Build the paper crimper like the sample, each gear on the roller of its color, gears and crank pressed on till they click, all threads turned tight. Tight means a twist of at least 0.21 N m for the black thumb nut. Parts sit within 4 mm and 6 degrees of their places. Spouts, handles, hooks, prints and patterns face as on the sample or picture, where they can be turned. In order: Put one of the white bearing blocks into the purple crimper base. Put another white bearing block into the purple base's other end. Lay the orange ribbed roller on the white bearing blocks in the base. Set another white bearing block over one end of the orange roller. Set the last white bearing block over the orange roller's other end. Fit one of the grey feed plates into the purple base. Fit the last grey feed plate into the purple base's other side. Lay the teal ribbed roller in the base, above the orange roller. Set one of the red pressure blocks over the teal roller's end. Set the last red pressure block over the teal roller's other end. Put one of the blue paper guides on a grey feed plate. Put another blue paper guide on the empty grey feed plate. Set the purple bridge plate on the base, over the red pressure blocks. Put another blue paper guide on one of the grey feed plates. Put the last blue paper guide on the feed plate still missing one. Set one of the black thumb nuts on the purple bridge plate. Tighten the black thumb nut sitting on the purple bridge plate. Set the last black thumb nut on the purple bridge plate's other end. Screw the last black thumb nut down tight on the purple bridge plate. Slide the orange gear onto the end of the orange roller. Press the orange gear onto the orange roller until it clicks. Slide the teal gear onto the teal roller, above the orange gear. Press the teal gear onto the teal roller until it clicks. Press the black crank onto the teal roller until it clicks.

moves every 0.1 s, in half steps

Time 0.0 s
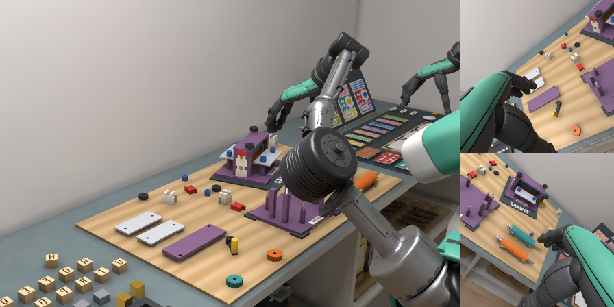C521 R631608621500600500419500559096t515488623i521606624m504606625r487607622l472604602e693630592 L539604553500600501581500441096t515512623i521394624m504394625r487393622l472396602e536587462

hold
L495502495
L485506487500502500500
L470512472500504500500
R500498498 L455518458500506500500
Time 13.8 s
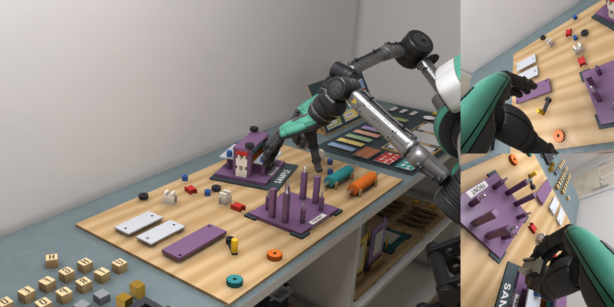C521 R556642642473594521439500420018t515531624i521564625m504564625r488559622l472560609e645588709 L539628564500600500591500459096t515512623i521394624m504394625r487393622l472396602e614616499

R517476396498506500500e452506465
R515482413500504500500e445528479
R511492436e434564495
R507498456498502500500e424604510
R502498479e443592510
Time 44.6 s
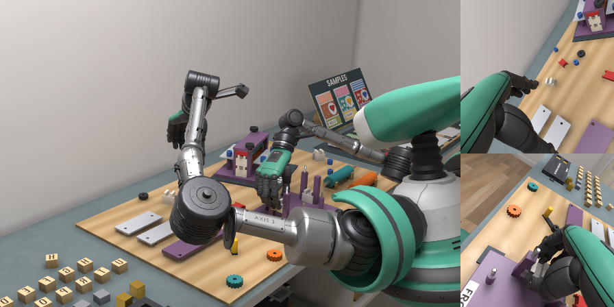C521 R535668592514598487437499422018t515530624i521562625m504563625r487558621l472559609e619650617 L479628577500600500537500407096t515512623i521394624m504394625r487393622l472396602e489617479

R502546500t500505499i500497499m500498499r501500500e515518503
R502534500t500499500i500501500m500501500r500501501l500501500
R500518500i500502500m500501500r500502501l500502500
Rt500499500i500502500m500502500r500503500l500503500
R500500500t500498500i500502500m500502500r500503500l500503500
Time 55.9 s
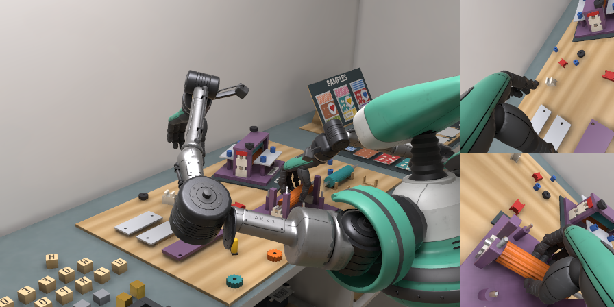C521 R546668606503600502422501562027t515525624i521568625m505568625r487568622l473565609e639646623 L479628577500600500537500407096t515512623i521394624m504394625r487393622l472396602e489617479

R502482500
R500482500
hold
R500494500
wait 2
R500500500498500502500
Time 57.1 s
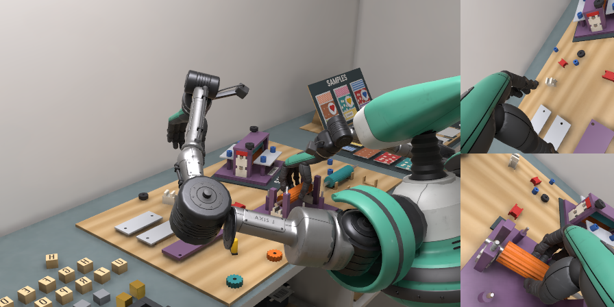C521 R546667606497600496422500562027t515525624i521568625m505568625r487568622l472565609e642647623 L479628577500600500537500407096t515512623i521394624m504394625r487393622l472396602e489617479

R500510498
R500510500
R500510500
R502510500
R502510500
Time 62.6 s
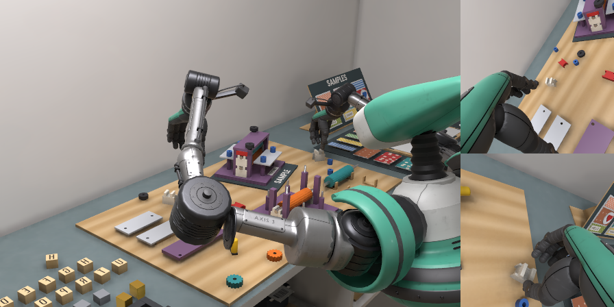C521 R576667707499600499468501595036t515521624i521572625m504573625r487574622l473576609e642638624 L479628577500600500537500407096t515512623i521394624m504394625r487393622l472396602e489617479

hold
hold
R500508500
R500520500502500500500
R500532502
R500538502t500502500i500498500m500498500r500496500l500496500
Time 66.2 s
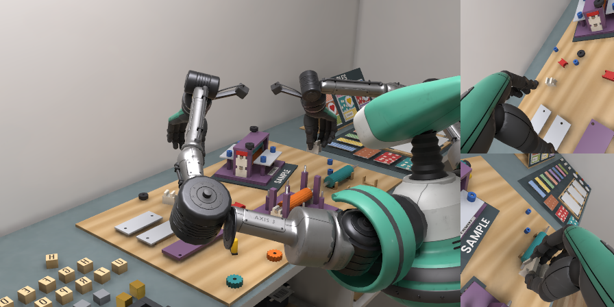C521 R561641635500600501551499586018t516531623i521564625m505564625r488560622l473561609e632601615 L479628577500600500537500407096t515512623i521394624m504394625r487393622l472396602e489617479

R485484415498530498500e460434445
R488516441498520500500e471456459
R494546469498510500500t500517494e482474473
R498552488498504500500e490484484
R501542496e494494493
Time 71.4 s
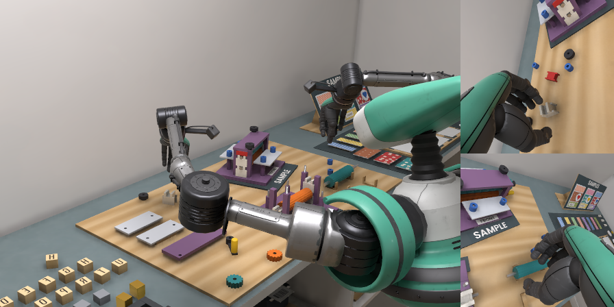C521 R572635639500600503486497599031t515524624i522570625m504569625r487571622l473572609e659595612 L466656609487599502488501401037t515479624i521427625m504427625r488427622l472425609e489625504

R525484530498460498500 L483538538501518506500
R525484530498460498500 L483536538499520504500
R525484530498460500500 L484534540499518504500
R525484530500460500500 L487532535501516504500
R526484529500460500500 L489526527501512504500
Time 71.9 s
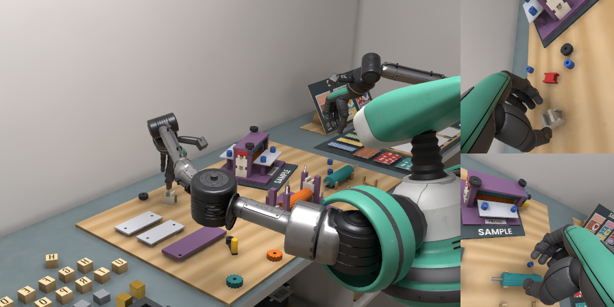C521 R578632646500600502452498588031t515524624i522570625m504569625r487571622l473572609e672603613 L462665618484599504473500404037t515479625i521427625m504427625r488427622l472425609e494629518

R526484529498460498500 L493514516501508504500
R524482528498460498500e526516497
R522484528500462500500 L500500500
R521484524500466500500
R516490519500474500500
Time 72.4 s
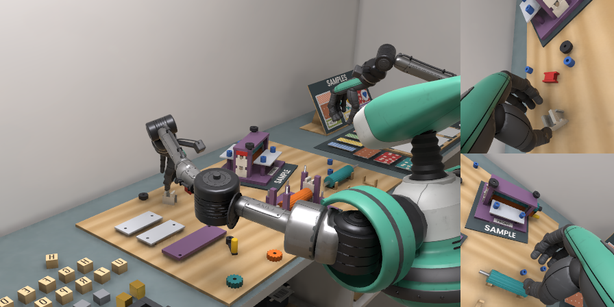C521 R584628653500600500426500568031t515524624i522570625m504569625r487571622l473572609e678608613 L461667619483598505470499405037t515479625i521427625m504427625r488427622l472425609e495630521

R511492514500482500500
R506496507500490500500
hold
hold
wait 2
L500508500
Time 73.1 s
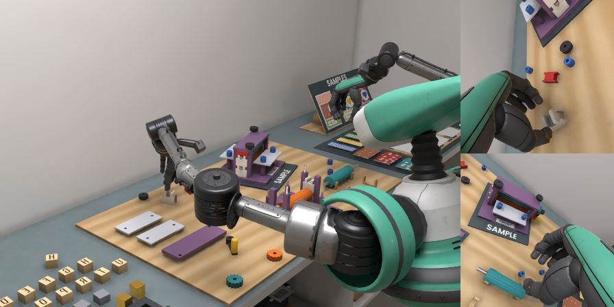C521 R585627654500600500422500563031t515524624i522570625m504569625r487571622l473572609e678609613 L461667620483598505470499405037t515479625i521427625m504427625r488427622l472425609e495630521

L498518500502498500500
L498532498
L498538498502498500500t500496500i500502500m500503500r500503500l500502500
L500536498t500494500i500508500m500509500r500509500l500508500
L500526500t500494500i500510500m500510500r500507500l500510500
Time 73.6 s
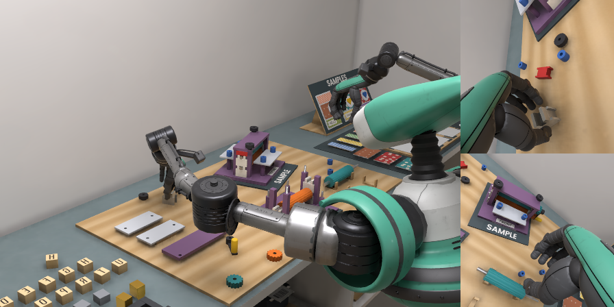C521 R584627654500600500422500563031t515524624i522570625m504569625r487571622l473572609e678609613 L461674620483598505472500404031t515476625i521430625m504430626r488430622l472427610e494634519

L500512500t500495500i500504500m500506500r500505500l500505500
Lt500495500i500504500m500504500r500504500l500504500
Lt500495500
Lt500494498i500503499m500503499r500506500l500506500
Lt501486496i500507498m500504498
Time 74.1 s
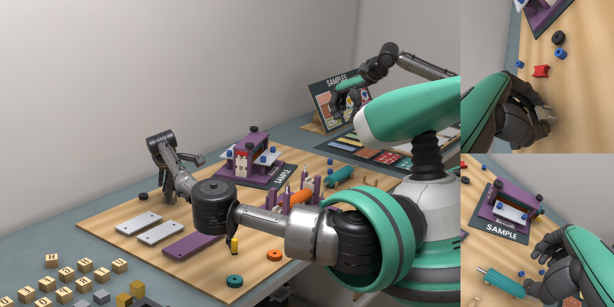C521 R585627654500600500422500563031t515524624i522570625m504569625r487571622l473572609e678609613 L461676620483598506472501404020t515472625i521436625m504437626r488438622l472436610e494635519

Lt502481493i500509497m500506497
L500498500t501481493i499510497
L500484500t501481493i499512496m500508497r500502500l500502500
L504468497t501482494
L515446493500502500500e496470489
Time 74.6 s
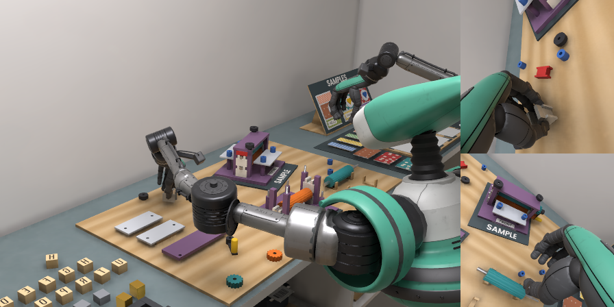C521 R584627654500600500422500563031t515524624i522570625m504569625r487571622l473572609e678609613 L461673620483598506472501404017t516469624i521436625m504437625r488442622l472441610e494633519

L532436487500504500500t501481494
L559438480500508500500
R502500500 L581452469500512500500
L595458464500514500500
L599460463500516498500
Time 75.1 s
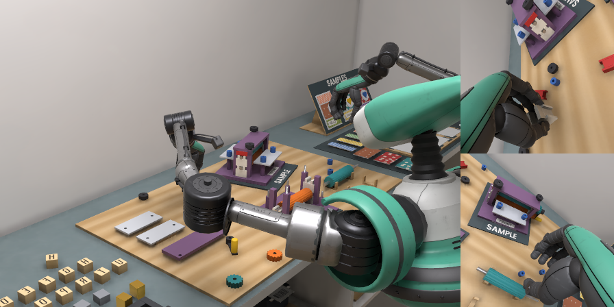C521 R585627654500600500422500563031t515524624i522570625m504569625r487571622l473572609e679609613 L476660614483598507464501407017t516469624i521436625m503437625r488442622l472441610e490628508

L603460462498516498500e491482457
L603460462498516498500e494478462
L603460462500516498500
L601460463500516498500
L601460463498516498500
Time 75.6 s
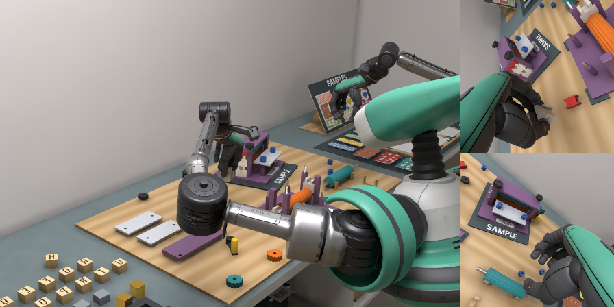C521 R585627654500600500422500563031t515524624i522570625m504569625r487571622l473572609e679609613 L502650604484598509452500412017t516469624i521436625m503437625r488442622l472441610e488624500

L601458465498516500500
L601460463500516500500e503478493
L599460463500514498500e504478497
L593466464500514498500e504480501
L582480471500512498500e502488502
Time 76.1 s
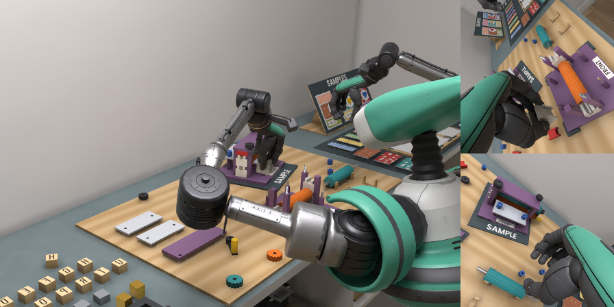C521 R585627654500600500422500563031t515524624i522570625m504569625r487571622l473572609e679609613 L527640595485598511441500420017t516469624i521436625m503437625r488442622l472441610e489619498

L557512480500508498500t500482494m501508497e500500498
L532546487498506498500e498512498
L511552496
L504544497
L500522500
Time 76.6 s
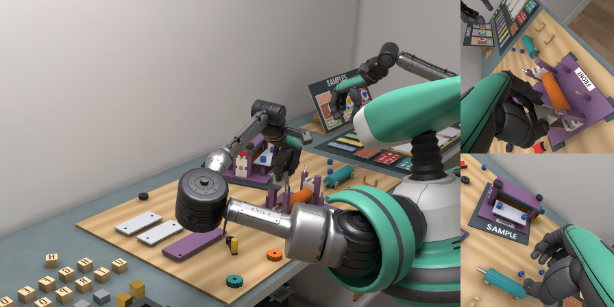C521 R585627654500600500422500563031t515524624i522570625m504569625r487571622l473572609e679609613 L535648592486598511437500422017t515469624i521437625m504437626r488443622l472441610e488621497

hold
hold
hold
L500500500
L500500500502502500500
L498502498506504499500
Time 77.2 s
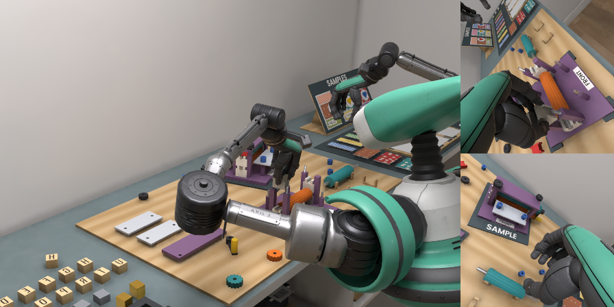C521 R585627654500600500422500563031t515524624i522570625m504569625r487571622l473572609e679609613 L535650592487598512436501423017t515469624i521437625m504437626r488443622l472441610e488622497

L497504496508506498500
L497508496506506499500
L500510498
L500510500502502500500
L500510500
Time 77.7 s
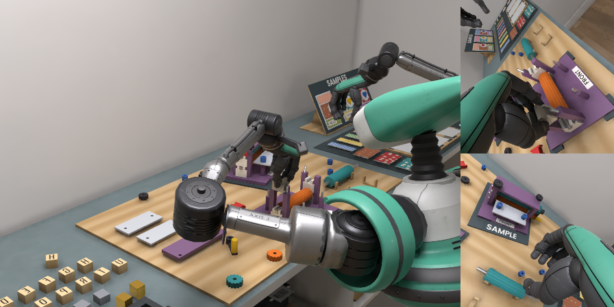C521 R585627654500600500422500563031t515524624i522570625m504569625r487571622l473572609e679609613 L535652592488598516434504425017t515469624i521437625m504437626r488443622l472441610e487624495

L500512500
L500512500
L500512500
L500508500
hold
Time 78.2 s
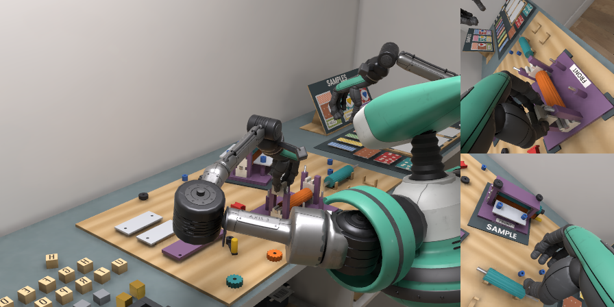C521 R585627654500600500422500563031t515524624i522570625m504569625r487571622l473572609e679609613 L535655592488598516434504425017t515469624i521437625m504437626r488443622l472441610e487625494

hold
hold
L500510498
L502524498498502500500
L502536498
L500542498t500487496i500509497m500507497
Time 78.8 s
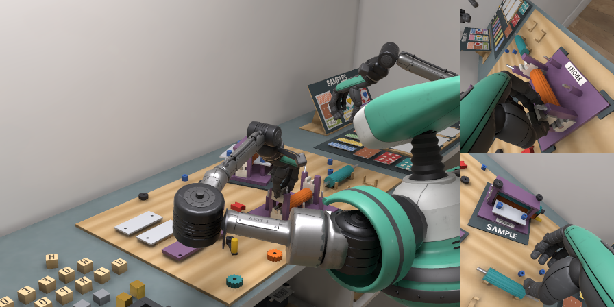C521 R585627654500600500422500563031t515524624i522570625m504569625r487571622l473572609e679609613 L535660592488598515433503426018t515469624i521437625m504437626r487442622l472441610e487627494

L500536498t500495499i500503499m500502499
L500528498t500501500i500499500m500499500r500501500l500499500
L500514498t500501500i500499500m500499500r500500499l500498500
Lt500502500i500498500m500498500r500499499l500497500
Lt500502500i500498500m500498500r500498500l500497500
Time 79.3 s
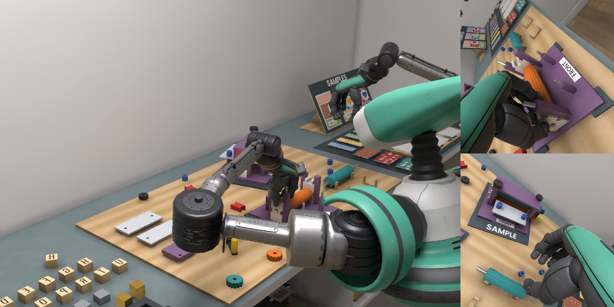C521 R585627654500600500422500563031t515524624i522570625m504569625r487571622l473572609e679609613 L535665592488598515433503426022t515472624i521434625m504435626r487440622l472439610e487629494

Lt500504500i500495500m500494500r500494500l500494500
L500500500i500496500m500496500r500488500l500491500
Li500498500r500491500l500491500
L500498500
L500486500e502486502
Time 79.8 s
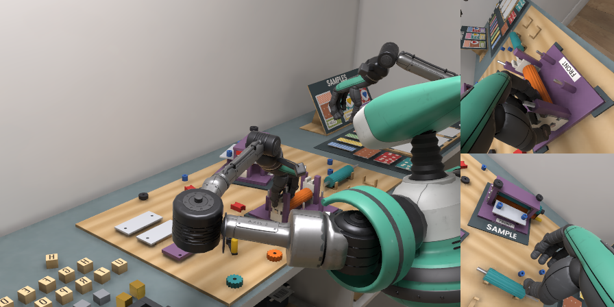C521 R585627654500600500422500563031t515524624i522570625m504569625r487571622l473572609e679609613 L535665592488598515433503426030t515475624i521430625m504430626r487429622l472428610e487629494

L500468500
L500442500
L500424498t500503500i500498500m500498499r500498500l500497500
L489416498500496498500t500509500i500492500m500492499r500492500l500492500
L477428499500488498500t500514500i500487500m500487499r500487500l501488500
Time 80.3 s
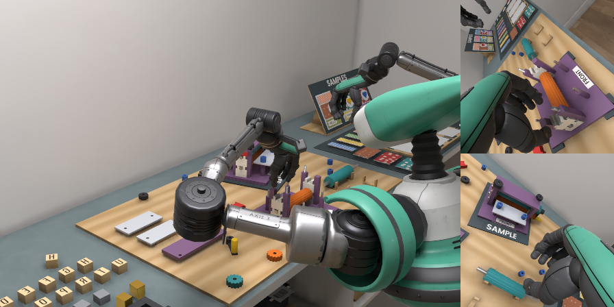C521 R585627654500600500422500563031t515524624i522570625m504569625r487571622l473572609e679609613 L534648592489598515434504425040t515481624i521425625m504425625r487424622l472423610e487624495

L458460496500478498500t500516500i500484500m500484500r500485500l501487500
L440494496499468496500
L427516495499464494500e496506462
L423522495499462494500l500497499e497502458
L423522495499460496500e498504462
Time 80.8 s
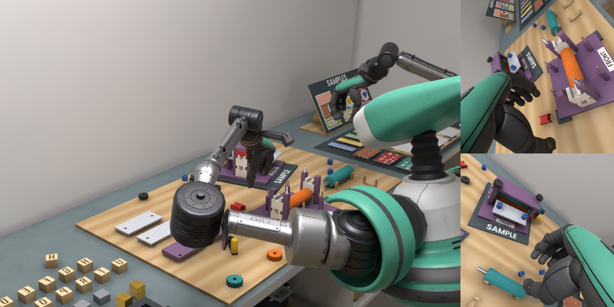C521 R585627654500600500422500563031t515524624i522570625m504569625r487571622l473572609e679609613 L517649591489599511459506409067t515494624i521412625m504412625r487412622l473411609e487623488

L423520493499460496500
L423522493499460496500
L422520496499460496500
L422522496499460496500
L423522495499460496500
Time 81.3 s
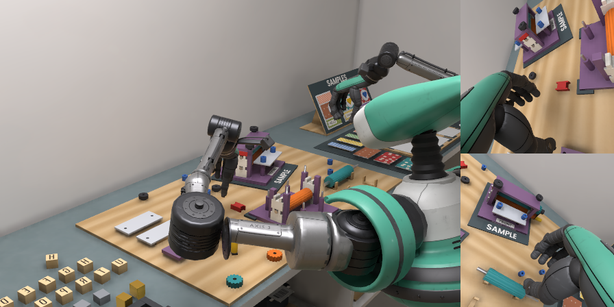C521 R585627654500600500422500563031t515524624i522570625m504569625r487571622l473572609e679609613 L497654589490599506494506400067t515494624i521412625m504412625r487412622l473410609e487626481

L423522493501460496500
L423520493501460496500
L423520493499460496500
L422520496499460496500
L422522496499460496500e500498500
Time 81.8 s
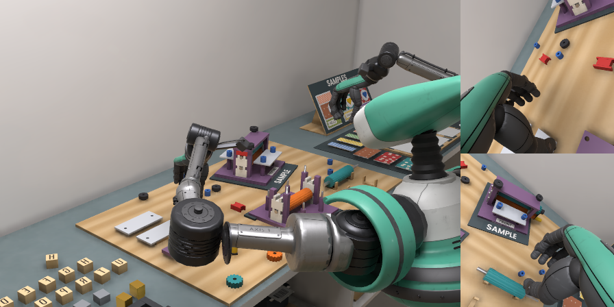C521 R585627654500600500422500563031t515524624i522570625m504569625r487571622l473572609e679609613 L477660588493600503529505404067t515494624i521412625m504412625r487412622l473410609e487628480

L423522495499460496500
L423520495499460496500
L423522493499460496500
L423522493499460496500
L423520493499462496500
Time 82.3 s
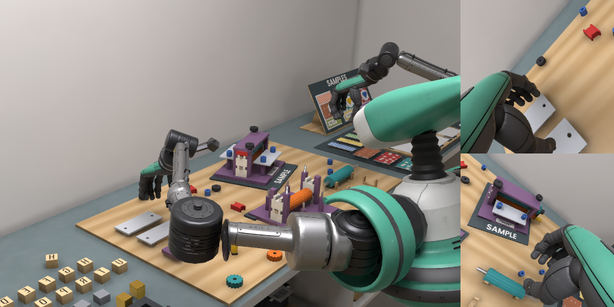C521 R585627654500600500422500563031t515524624i522570625m504569625r487571622l473572609e679609613 L458665587497600501561502421067t515494624i521412625m504412625r487412622l473410609e486628482

L427518495499464496500
L434518495499466496500
L451514498500474498500
L467508499500482500500
L483504497
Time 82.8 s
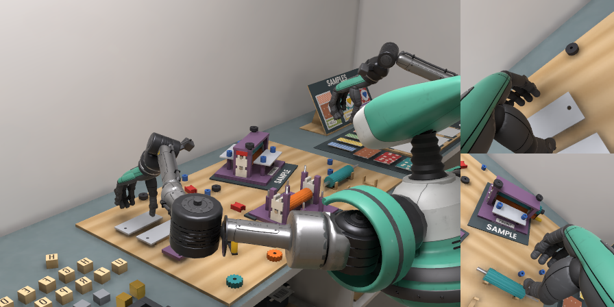C521 R585627654500600500422500563031t515524624i522570625m504569625r487571622l473572609e679609613 L444669586500600500577500437067t515494624i521412625m504412625r487412622l473410609e486629488

hold
hold
hold
L500508502502500500500e500496500
L498520502
L496530503
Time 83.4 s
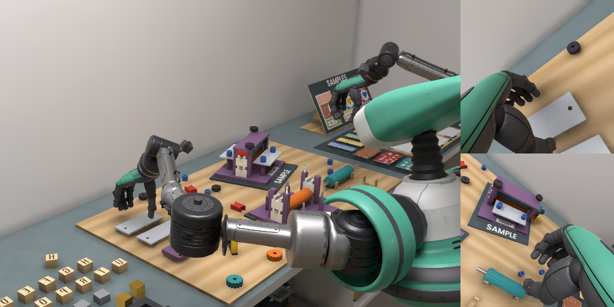C521 R585627654500600500422500563031t515524624i522570625m504569625r487571622l473572609e679609613 L444671586500600501577501437067t515494624i521412625m504412625r487412622l473410609e486629488

L498536502500498500500
L500534502
L500526500t500495500i500503500m500503500r500502500l500502500
L500516498t500493500i500505500m500505500r500504500l500504500
Li500505500l499503500
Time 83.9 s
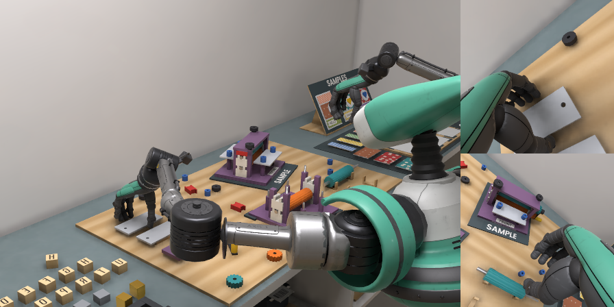C521 R585627654500600500422500563031t515524624i522570625m504569625r487571622l473572609e679609613 L444679586500600501578500437061t515491624i521414625m504414625r487414622l473415610e486631488

Lt500495500i500505500m500505500r500504500l499500499
L500500500t500495500i500505500m500505500r500505500l499497498
Li500505500m500505500r500505500l499497498
Lt500501500i500505500m500505500r500505500l499492498
Lt500497500i500501500m501500500r500505500
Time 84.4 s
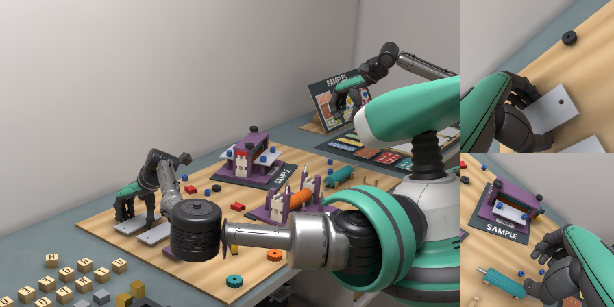C521 R585627654500600500422500563031t515524624i522570625m504569625r487571622l473572609e679609613 L443679586500600501578501437051t515487624i521421625m504421625r487420622l473416611e486632488

Lt501490500i500503500m501500500
L500496500t501483499i500504500m500501500r500502499
L500484500t501484498i500506499m500503499r500503499
L502468502t500485498i500509499m500505499
L513446503r501503500
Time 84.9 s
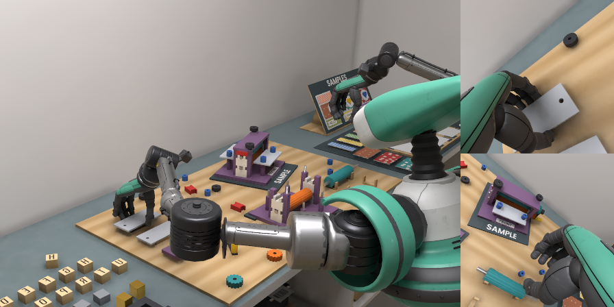C521 R585627654500600500422500563031t515524624i522570625m504569625r487571622l473572609e679609613 L444676586500600501578500437049t516485624i521420625m504420625r487421622l472410609e486631488

L528432508
L557440519e502474510
L583456528e503476514
L599470535e504478518
L603470536
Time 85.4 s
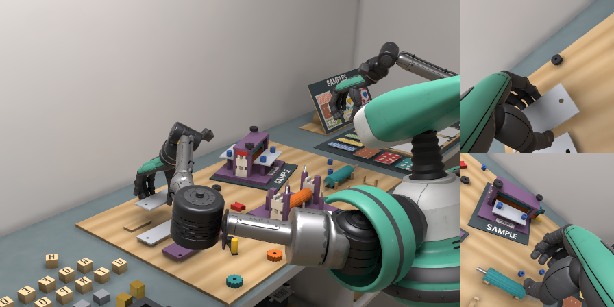C521 R585627654500600500422500563031t515524624i522570625m504569625r487571622l473572609e679609613 L459663592500600501578501437049t516485625i521420625m504421625r488421622l472410609e487625491

L605472535
L607470535
L607472535t498485497
L607470535e514474550
L606470537500502500500e518474556
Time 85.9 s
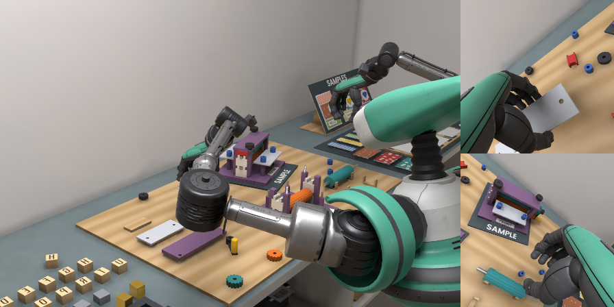C521 R585627654500600500422500563031t515524624i522570625m504569625r487571622l473572609e679609613 L486656600500600501578501438049t515485624i521421625m504421625r488421622l472410609e489621501

L607470535e522470559
L605474535
L606470537
L605472535t501485498i500508499r500503499
L605470535e542470565
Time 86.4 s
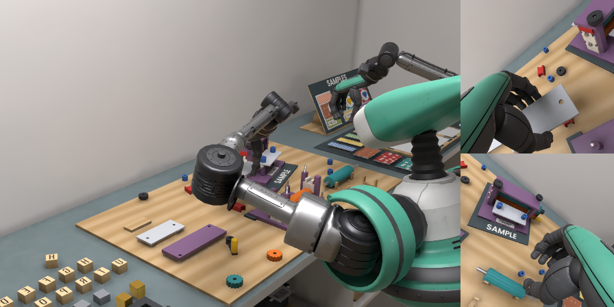C521 R585627654500600500422500563031t515524624i522570625m504569625r487571622l473572609e679609613 L514649610499600501578501437049t514485624i521421625m504421625r488421622l472410609e496615517

L601472534
L594480532
L577504525500502498500
L555532517
L528556508
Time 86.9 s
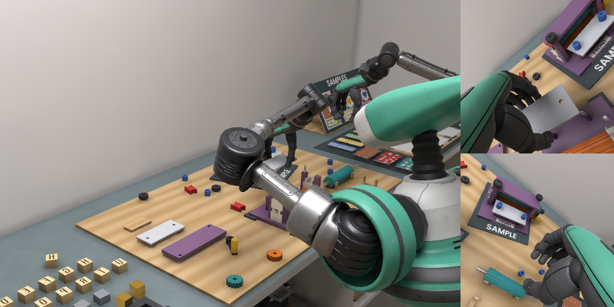C521 R585627654500600500422500563031t515524624i522570625m504569625r487571622l473572609e679609613 L535648617500600500577500436049t515485624i521421625m504421625r488421622l472410609e506612530

L509564502e497520507
L500558500
L500540498
L502522498
hold
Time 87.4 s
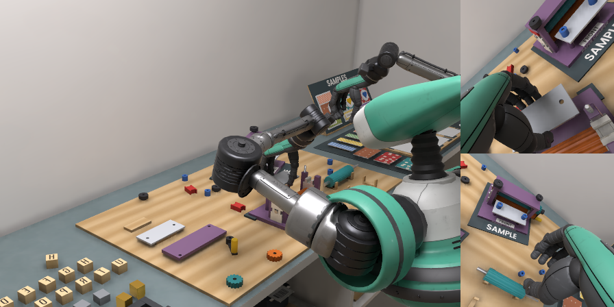C521 R585627654500600500422500563031t515524624i522570625m504569625r487571622l473572609e679609613 L536661617500600500577500436049t515485624i521421625m504421625r488421622l472410609e505616531

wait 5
L500496500
hold
L500498500
hold
hold
L500504498502502500500
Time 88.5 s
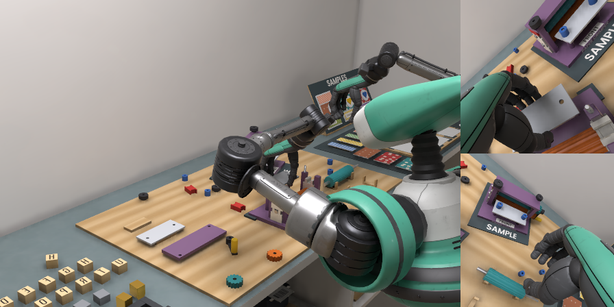C521 R585627654500600500422500563031t515524624i522570625m504569625r487571622l473572609e679609613 L536660617500600500577500436049t515485624i521421625m504421625r488421622l472410609e505616531

L498508498504504497500
L498512498
L500512500
L502512500
L502510500
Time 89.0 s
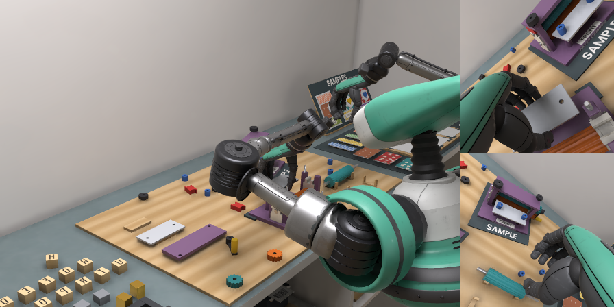C521 R585627654500600500422500563031t515524624i522570625m504569625r487571622l473572609e679609613 L536663617501600502576500435049t515485624i521421625m504421625r488421622l472410609e504618530

L500510500
L500510500
L500510500
L500510500
L500510500
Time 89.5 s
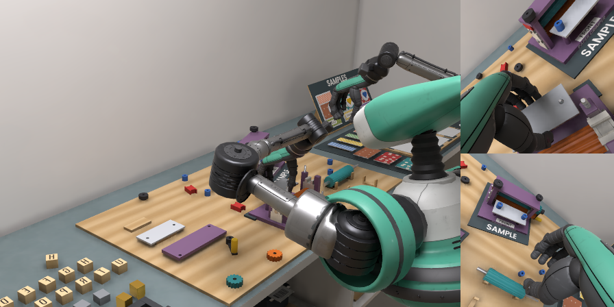C521 R585627654500600500422500563031t515524624i522570625m504569625r487571622l473572609e679609613 L536666617501600502576500435049t515485624i521421625m504421625r488421622l472410609e504619531

L500510498
L502508498
hold
hold
L500498500i499508499r500502500
Li499507499m500504500
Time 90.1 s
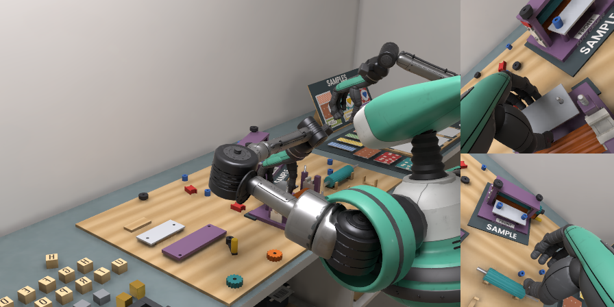C521 R585627654500600500422500563031t515524624i522570625m504569625r487571622l473572609e679609613 L536668617501600502576500435049t515485624i521421625m504421625r487421622l472410609e503620531

L500500500t500493500i500504500m500502500r500501500
Lt500501500i501500500m500500499r501500500
L500502500i501499500m500499500r500499500l500499500
Lt500501500i500498500m500498500r500498500l500498499
Lt500501500i500498500m500497500r500497500l500497499
